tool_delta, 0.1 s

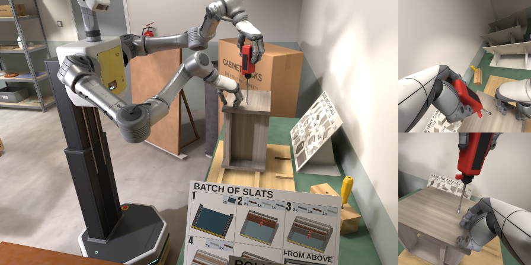R 119 432 1130, 11 93 34, 97 -3 -24, 24, tips 15 31 134, 24 70 136, 7 71 135, -11 72 131. L 192 259 1150, 1 100 0, -68 1 74, 35, tips 14 -25 134, 25 -75 135, 7 -77 135, -11 -65 130. Base. Camera 1509, -1 45 89, 100 3 0

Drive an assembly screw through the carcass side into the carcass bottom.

R495500514503502501501t500500500i500500500m500500500r497511504 L499498507499500500485t499451477i497530488m499520493r500496501 B500500500
